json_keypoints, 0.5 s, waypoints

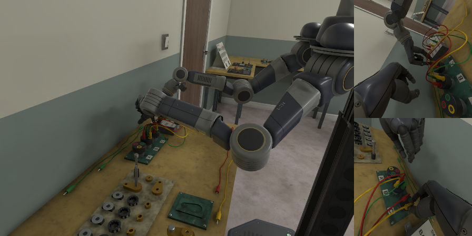R 647 46 891, -7 9 -99, 75 66 1, 0, tips 15 37 125, 16 55 126, 6 45 64, -10 42 58, -21 41 52. L 655 170 957, 57 -19 -80, -15 93 -33, 7, tips 15 -31 124, 16 -63 125, 7 -43 74, -10 -40 66, -22 -39 60. Base. Camera 268 914 1333, 28 -87 -40, -94 -33 6
{"right": {"points": [654.4, 35.2, 1010.2, 639.0, 39.4, 890.9, 654.1, 52.6, 891.1], "thumb": [14.7, 37.3, 124.6], "index": [16.1, 54.6, 126.0], "middle": [6.3, 44.8, 64.4], "ring": [-9.6, 41.6, 57.9], "little": [-21.5, 40.8, 52.2]}, "left": {"points": [587.3, 193.3, 1053.7, 653.1, 183.1, 952.9, 657.1, 157.5, 961.9], "thumb": [14.8, -30.6, 124.5], "index": [15.6, -62.8, 125.2], "middle": [6.7, -43.3, 73.5], "ring": [-10.0, -39.9, 66.1], "little": [-21.7, -38.7, 59.8]}, "base": [0.0, 0.0, 0.000]}

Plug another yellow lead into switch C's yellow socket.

{"right": {"points": [654.9, 35.9, 1013.9, 639.5, 40.0, 894.5, 654.7, 53.3, 894.7], "thumb": [16.0, 45.5, 122.2], "index": [17.3, 45.6, 123.0], "middle": [6.2, 44.7, 64.2], "ring": [-10.1, 41.3, 58.1], "little": [-21.1, 40.7, 52.5]}, "left": {"points": [586.5, 193.3, 1054.3, 652.4, 183.3, 953.5, 656.5, 157.3, 962.6], "thumb": [14.2, -30.8, 124.5], "index": [15.4, -61.8, 125.1], "middle": [6.6, -43.3, 73.7], "ring": [-10.1, -40.0, 66.2], "little": [-21.4, -38.6, 59.8]}, "base": [0.0, 0.1, 0.000]}
